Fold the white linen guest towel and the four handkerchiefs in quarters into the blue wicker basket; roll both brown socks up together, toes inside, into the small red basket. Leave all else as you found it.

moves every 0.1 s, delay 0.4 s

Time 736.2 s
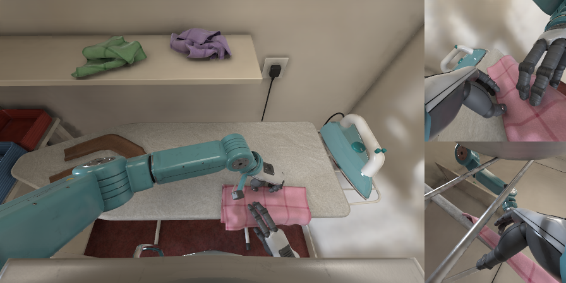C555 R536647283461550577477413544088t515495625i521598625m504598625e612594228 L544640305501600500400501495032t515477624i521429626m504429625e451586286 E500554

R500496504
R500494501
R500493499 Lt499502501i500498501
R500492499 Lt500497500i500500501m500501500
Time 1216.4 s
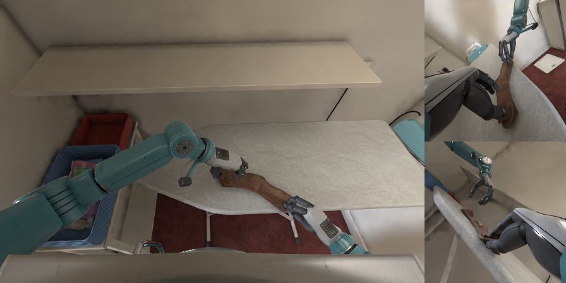C555 R565648293460568561463427557002t515535625i521551626m504551626e612586202 L517632311509600501401509491044t515482624i521424625m504424625e426593277 E500554

Rt504535483i496477488m501489493
hold
Rt504534484m499489494
hold
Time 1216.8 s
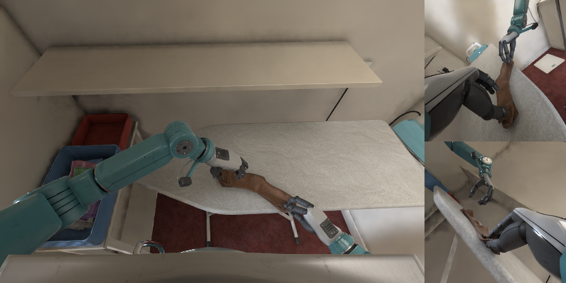C555 R565648293460568561463427557000t515536625i522550626m504550626e612586202 L517632311509600501401509491044t515482624i521424625m504424625e426593277 E500554

hold
hold
Ri496478489
hold
hold
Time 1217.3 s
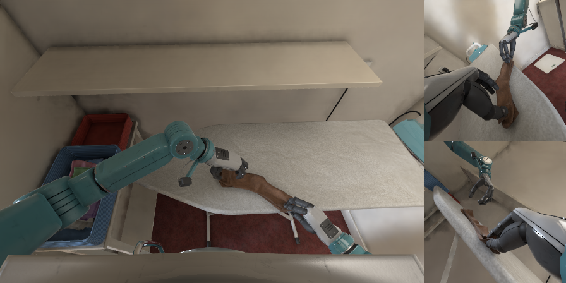C555 R565648293460568561463427557000t516536625i522550626m507550626e612586202 L517632311509600501401509491044t515482624i521424625m504424625e426593277 E500554

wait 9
Lt515492501i501489500m500495501
Lt540474494i502469496m500479503
Lt552453478i504445481m500453498
Lt539437461i504450476m500440485
Lt504435454i504464476m500451480
Lt485454466
Lt488480485i501495495m501489491
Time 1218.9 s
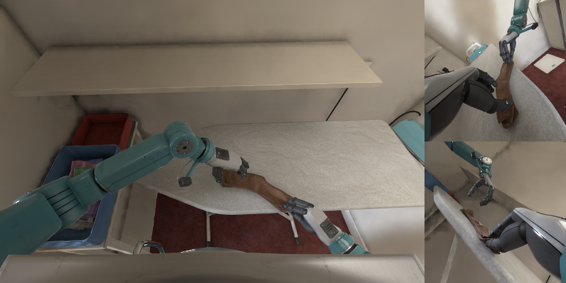C555 R565648293460568561463427557000t516536625i522550626m508550626e612586202 L517632311509600501401509491047t541469623i522404624m504411628e426593277 E500554

Lt494496499i501504504m501502501
Lt497508510i502510510m500549518
Lt489515516i502522517m500597498
Lt479520516i501525517m501596458
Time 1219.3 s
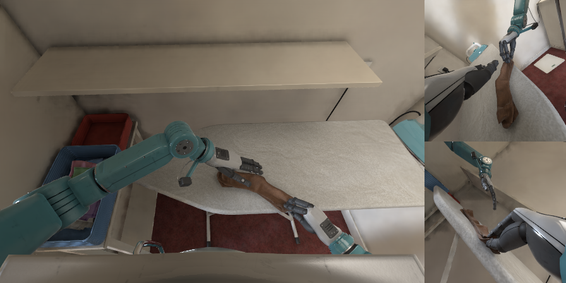C555 R565648293460568561463427557000t516536625i522550626m508550626e612586202 L517632311509600501401509491028t561399576i527358599m504354610e426593277 E500554

Lt478517510i501520512m502559442
Lt485510506
Lt494504500i500505503m500502486
Lt499503500m500500493
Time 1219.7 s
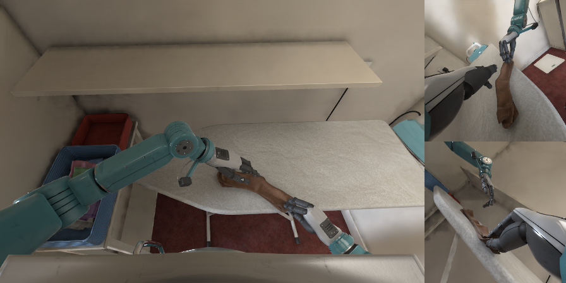C555 R565648293460568561463427557000t516536625i522550626m508550626e612586202 L517632311509600501401509491000t552408588i529374612m503426622e426593277 E500554

Lm500499495
Li500501500
Lt499500500
hold
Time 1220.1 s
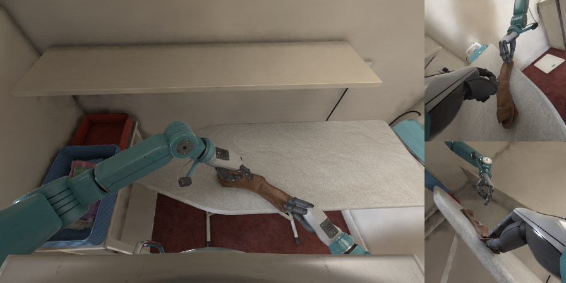C555 R565648293460568561463427557000t516536625i522550626m508550626e612586202 L517632311509600501401509491000t533420594i529389621m505461569e426593277 E500554

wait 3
R500499500498500499500 L500500500501501499500
R500499500496500497500 L501500499503502499500
R499498501494500496500 L502501498504503499500
R499496501493499495500 L503502497505504499500
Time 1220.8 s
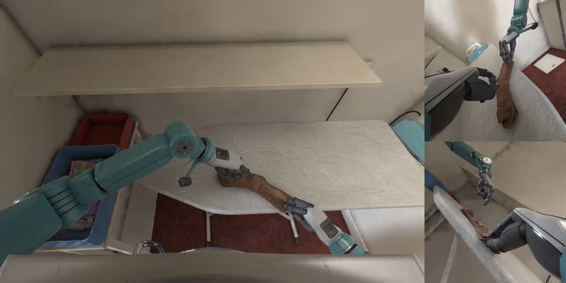C555 R565648293460568561463427557000t516536625i522550626m508550626e612586202 L517632311509600501401509491000t532422594i529390621m505460564e426593277 E500554

R499495501491499493500 L504502496506505499500
R499495502490500492500 L504501496507505499500
R499496502489500492500 L504501496507506499500
R498496502489499492500 L504502496507506498500
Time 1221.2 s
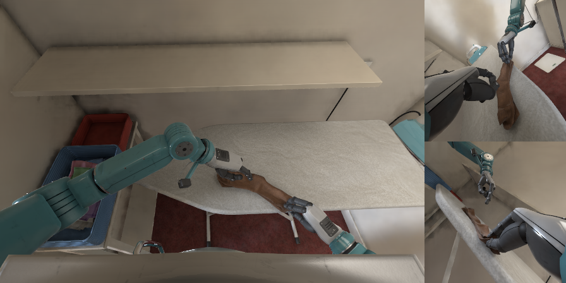C555 R564648293462573558460431561000t516536625i522550626m508550626e614584202 L517632311511599504401511495000t532422594i529390621m505460564e426593276 E500554

R498496502489499491500 L504502496507506498500
R498496502489499491500 L504502496507506499500
R498496502490499491500 L504502496507505499500
R497496503490499491500 L504502496507505498500
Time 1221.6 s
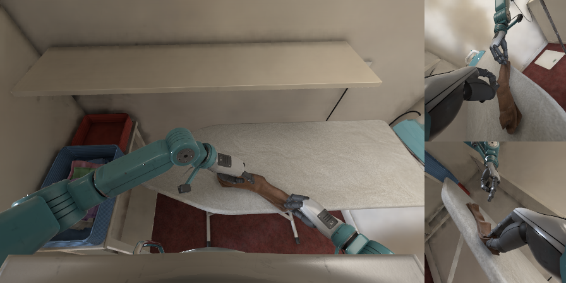C555 R564647293470583548453444568000t516536625i522550626m508550626e619579204 L519633310513599512401512502000t532422594i529390621m505460564e425594276 E500554

R497496504490499491500 L504501496507506498500
R496496504490499491500 L504501496507506499500
R496496504490499491500 L504502496506506499500
R497497504490499491500 L504502496506505498500
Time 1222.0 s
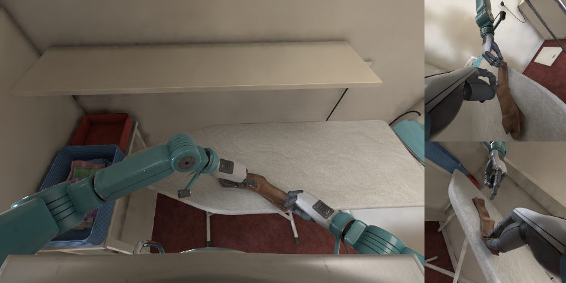C555 R564645293482593531445464576000t516536625i522550626m508550626e625575210 L521634309516596522402514513000t532422594i529390621m505460564e425594274 E500554

R497498503489500491500 L503502497507505498500
R496498503489500491500 L503502496507506499500
R496498504490499491500 L504502496507506499500
R495499505490498491500 L504501497506505499500
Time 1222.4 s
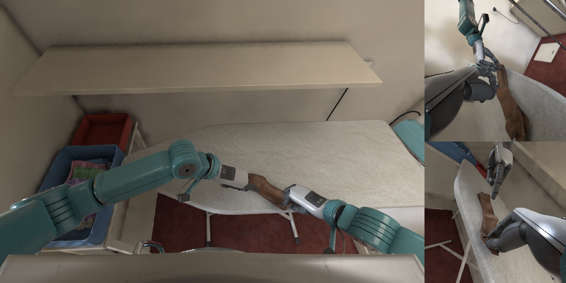C555 R563644295495599516441484579000t516536625i522550626m508550626e628574220 L523634307521593530404514524000t532422594i529390621m505460564e424595274 E500554

R495499505490498491500 L503501497506505499500
R495500505490499491500 L503501497506505498500
R495500505490499491500 L503502496506505498500
R495500505490499490500 L503502496506505499500
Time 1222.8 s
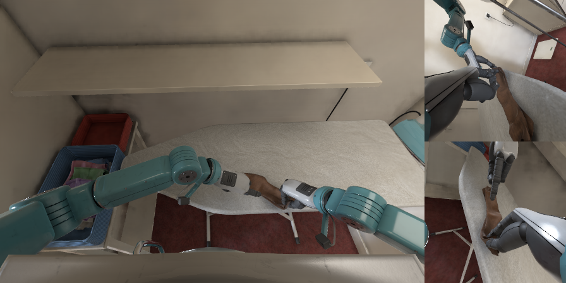C555 R562643295509600501440505580000t516536625i522550626m508550626e626578230 L525635306526589538407513533000t532422594i529390621m505460564e424595273 E500554

R495500504490498490500 L504502497507505499500
R495500504490498491500 L504502497507506499500
R496501505490499491500 L503502497506506498500
R495501506490499491500 L503502497507506498500
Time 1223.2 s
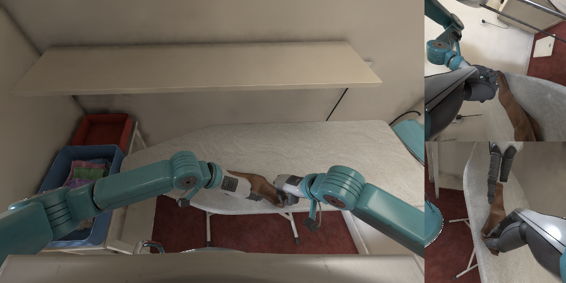C555 R560643297522597486440525576000t516536625i522550626m508549626e620585240 L526635304531585544410512541000t532422594i529390621m505460564e423595273 E500554

R494502505490499491500 L504502496507506499500
R495502505490499490500 L504502496507506499500
R496503505490499490500 L504502496507506498500
R495504505490499491500 L504502497507505498500
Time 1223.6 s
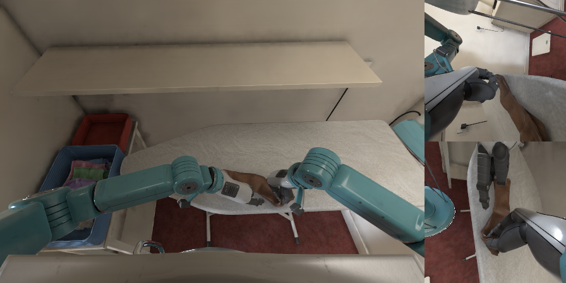C555 R559643298535590475442542570000t516536625i522550626m508549626e612591250 L528636303535580549413509549000t532422594i529390621m505460564e423595273 E500554

R495503504491499492500 L503502497506505499500
R496503503492499493500 L503502497505505499500
R497503502494499495500 L502502498504503499500
R498502502496500497500 L502501499503502499500
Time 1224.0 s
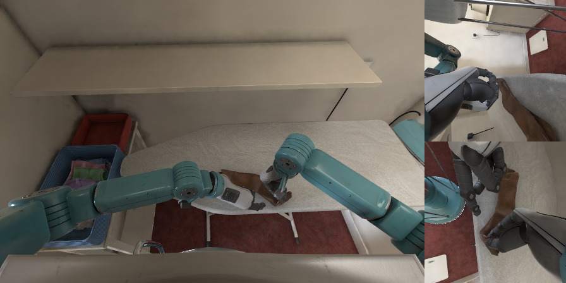C555 R557644300549578461450562560000t516536625i522550626m508549625e602594261 L530637302542573554419505558000t532422594i529390621m505460564e423594273 E500554

R499501501498500498500 L501500499
hold
hold
hold
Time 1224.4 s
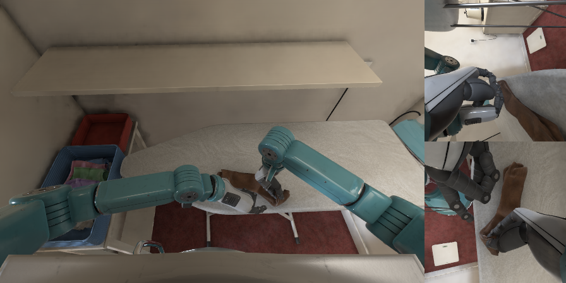C555 R556644301557567452456574552000t516536625i522550626m508549625e595594267 L531637301547568557422501563000t532422594i529390621m505460564e423594274 E500554

hold
hold
hold
hold
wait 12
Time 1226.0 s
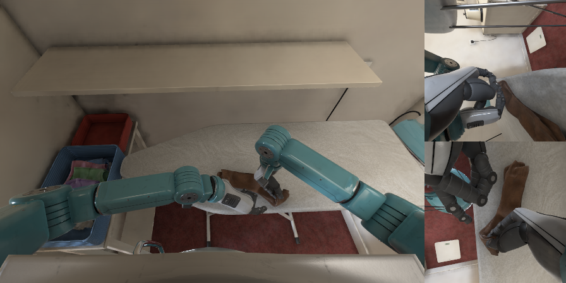C555 R556645301558565451457575550000t516536625i522550626m508549625e593595268 L532637301548567557423501564000t532422594i529390621m505460564e423594274 E500554

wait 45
R500500500500499500500 L501500499500499500500
R499500500499498501500 L502501499500498500500
R499500501499497501500 L504502498500496499500
R498500501499496502500 L505503497499494498500
R498500500498495502500 L505503496499493498500
R498500500498495502500 L505504497499492498500
R497500501498494503500 L506504498500492498500
R498500501498494503500 L506505498500492498500
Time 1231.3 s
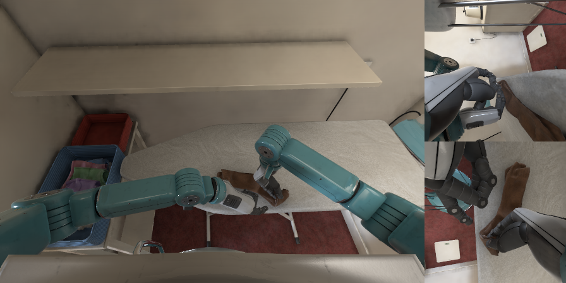C555 R555645302559565452455575548000t516536625i522550626m508549625e593594268 L532638300547566558421501561000t532422594i529390621m505460564e424596272 E500554

R498501501498494502500 L506505499499492497500
R497501501498494502500 L506506500499492497500
R496501502498494503500 L506506501499491497500
R497501502498494503500 L506506501500491497500
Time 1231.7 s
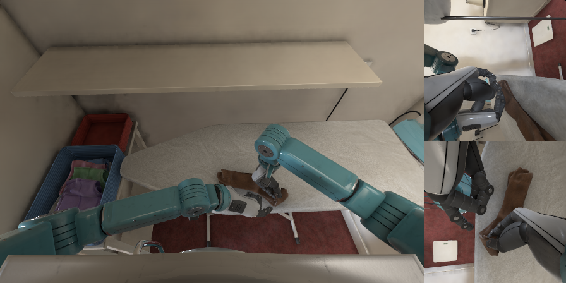C555 R554645302560566455449575543000t516536625i522550626m508549625e593594269 L535639299542566563415505552000t532422594i529390621m505460564e427602263 E500554

R498501501498494503500 L506506501500492497500
R499500500498494503500 L505507501499493498500
L505506503500495498500
L504506504
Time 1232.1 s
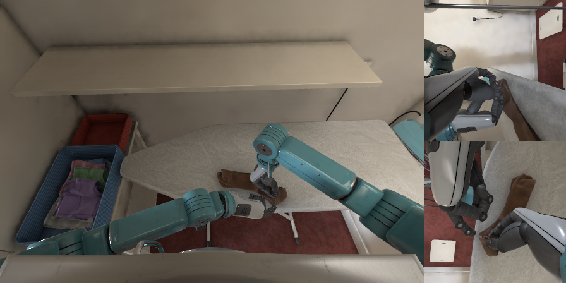C555 R553645303561567459443574535000t516536625i522550626m508549625e593594270 L537642299537565566409509541000t532422594i529390621m505460564e432606254 E500554

L503505505500500500500
L503504506
L503503505
L502502503
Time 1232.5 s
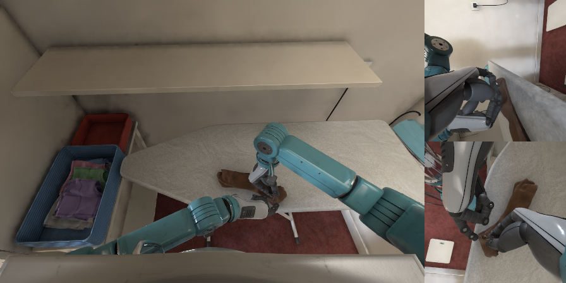C555 R553645303562569462438572529000t516536625i522550626m508549625e593593271 L539645300532564569406513531000t532422594i529390621m505460564e437609247 E500554

hold
hold
hold
hold
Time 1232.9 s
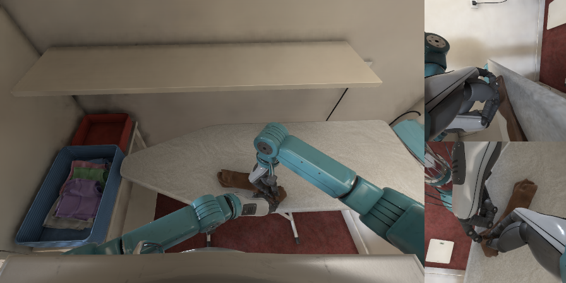C555 R553645303562569462438572529000t516536625i522550626m508549625e593593271 L541647303532564569406513531000t532422594i529390621m505460564e439609249 E500554

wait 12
Rm497490494 L500501501
R501499500t502528488i497483492m497493495
R502498499t500511495i499498497m498503498 L499501501
R502498499t500497499i499510500m500512500 L499501502
R502498499t499493499i499510499m500513500
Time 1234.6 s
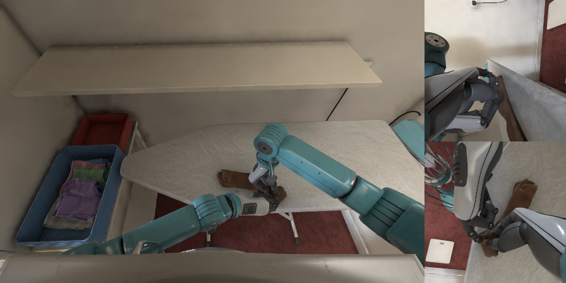C555 R553645303562569462438572529000t516536625i522550626m508549625e593593271 L541647303532564569406513531000t532422594i529390621m505460564e439608249 E500554

Rt500491500i499512499m500513501 L500501501
R502498499i500508500m500506501 L499502501
Rt500498501i500503501m500501501
R501499500
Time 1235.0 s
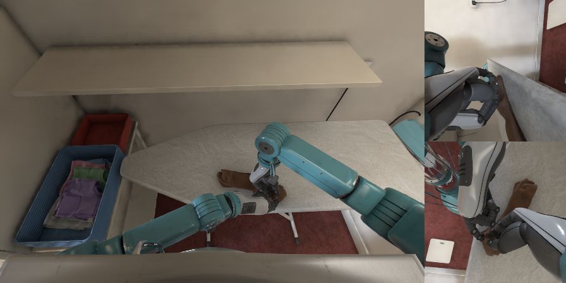C555 R553645303562569462437572529001t515538624i522554625m504553624e593593270 L541647303532564569406513531000t532422594i529390621m505460564e438608250 E500554

Rt500501500m500499500
hold
hold
hold
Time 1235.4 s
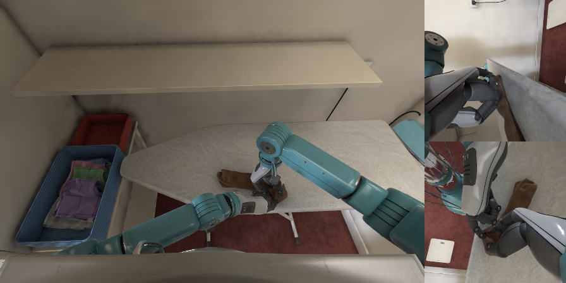C555 R554644303562569462437572529020t515529624i521565625m504564625e594593270 L540648304532564569406513531000t532422594i529390621m505460564e438608250 E500554

R499500501 L500500501
R498499503 L500501501
R496499505 L499501501500499499500
R495499507 L499501502
R494498508 L498501503
R494496509 L498501503
R494495510 L498501502
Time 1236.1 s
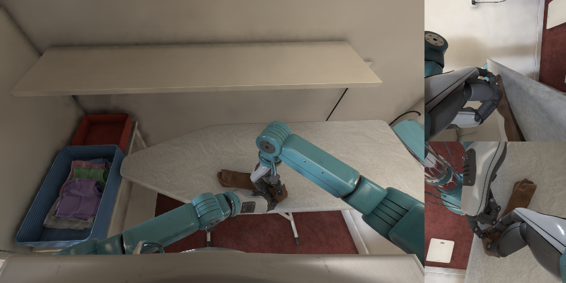C555 R554644303562569462438572529018t515530624i521564626m504563625e594593271 L540648304532564569406513531000t532422594i529390621m505460564e438608250 E500554

R494494510 L498501502
R497493507501501502500 L499501502
R499493505503502504500
R501493503504504507500 L500500500
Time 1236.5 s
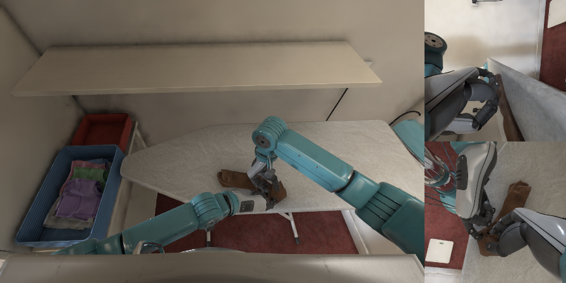C555 R551643307562569462438573529018t515530624i521564626m504563625e591592273 L540648305532564570406514531000t532422594i529390621m505460564e438608251 E500554

R502493502504505509500
R503492502505505509500 L499500501
R503492502505505509500
R504493501504505509500
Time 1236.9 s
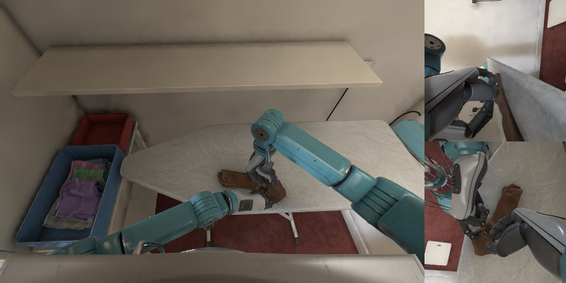C555 R550640310559571462436570531018t515530624i521564626m504563625e590591275 L539649306532564570406514531000t532422594i529390621m505460564e438608251 E500554

R505493501504505508500
R505493500504504508500
R505494500504504507500
R504495500503503505500
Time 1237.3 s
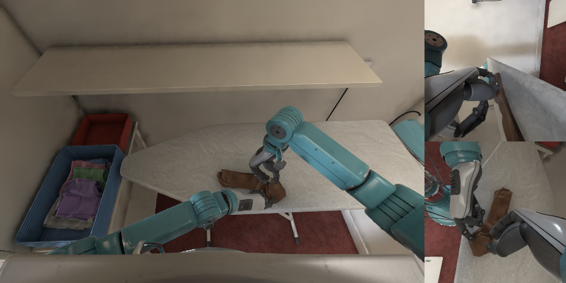C555 R550637311546581464430558541018t515530624i521563626m504563625e596591271 L539649306532564570406514531000t532422594i529390621m505460564e437608252 E500554

R504497500502502503500
R502498500501501502500
hold
hold
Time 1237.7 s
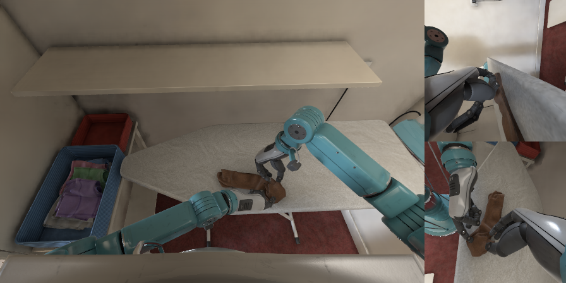C555 R552634311534588466427547549018t515530624i521563626m504563625e602591266 L539649306532564570406514531000t532422594i529390621m505460564e437608252 E500554

R501500499501501501500t500497500i500503500m500503500
R503500497503502502500t500491500i500508500m500509500
R504500495505503504500t500489500i500511500m500511500
R505500494507504506500t500491500
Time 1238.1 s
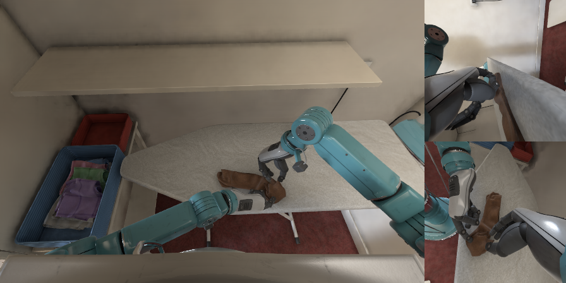C555 R553633311530590468426543551018t515530624i521563626m504563625e604591264 L539649306532564570406514531000t532422594i529390621m505460564e437608252 E500554

R507500493509505507500
R508501492510506508500
R508501492511506508500
R507501492511506508500
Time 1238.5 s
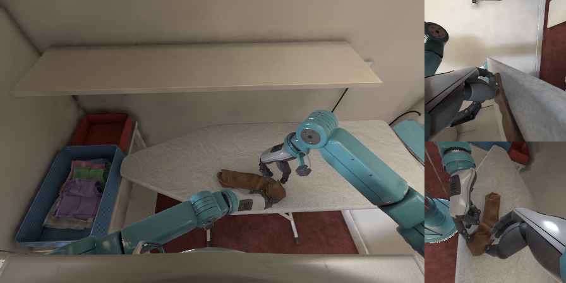C555 R553633310526592471426539555032t515524624i521570626m504571625e606591260 L539649306532564570406514531000t532422594i529390621m505460564e437608251 E500554

R506502493511506508500
R505502493510506508500
R505502493510506508500
R505502493511507508500
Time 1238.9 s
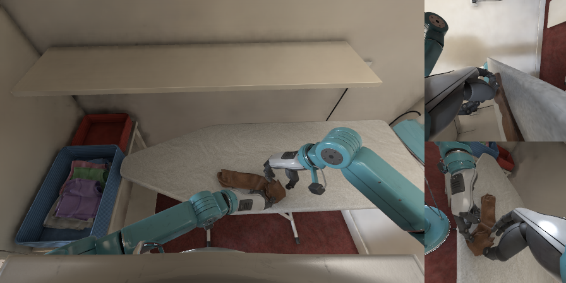C555 R556634307513598483428521566041t515519624i521575626m504575625e614590247 L539649306532564570406514531000t532422594i529390621m505460564e437608252 E500554

R505503493511507508500
R504504493511506507500
R504505493511506507500
R503506493511506507500
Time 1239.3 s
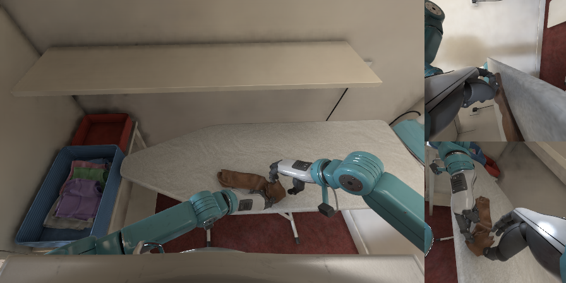C555 R558634305502600496432504573041t515519624i521575626m504575625e620586233 L539649306532564570406514531000t532422594i529390621m505460564e437608252 E500554

R503507494511506507500
R503508494511507507500
R503509495511507507500
R502510495511506507500
